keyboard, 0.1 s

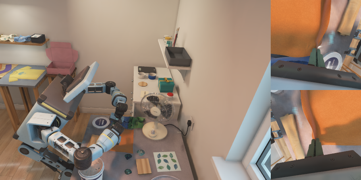R -135 1098 1004, -35 93 15, 93 36 -3, 2. L -125 1098 1199, -36 93 -12, -93 -36 4, 2. Base. Camera 1129, 3 52 86, 100 -6 0

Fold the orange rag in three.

R> a4 f3 w1 k1 l4 L> a4 f4 l3
